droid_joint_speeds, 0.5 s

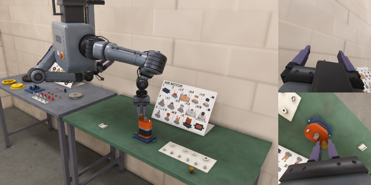R joints 83 64 -113 130 -68 -21 84, 303 -287 1006, 0 1 -100, -92 38 0, 23. L joints -52 -6 1 138 -7 35 -4, 328 233 1246, 86 0 51, 0 -100 0, 94. Torso joints 588. Base. Camera -401 -1396 1640, 49 80 -35, 85 -52 2

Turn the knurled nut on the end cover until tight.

[-0.04, -0.01, 0.05, 0.00, -0.04, -0.01, 2.27, 1.00, 0.00, 0.00, 0.00, 0.00, 0.00, -0.01, 0.00, 0.00, -0.001, 0.000, 0.000, 0.000]
